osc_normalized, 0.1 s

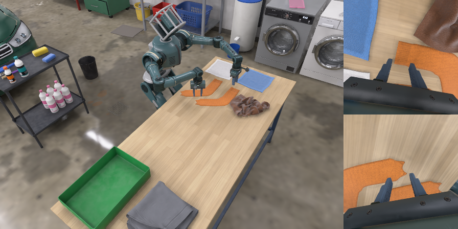R 443 -168 83, 2 1 -100, -84 -55 -2, 44. L 613 134 79, 5 -3 -100, -1 -100 3, 43. Base. Camera 1217 -1493 1350, -45 57 -69, 81 58 -4

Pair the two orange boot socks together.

[0.016, 0.003, -0.073, 0.010, -0.003, 0.008, 0.20, 0.011, 0.001, -0.073, -0.007, 0.019, 0.006, 0.22, 0.000, 0.000, 0.000]
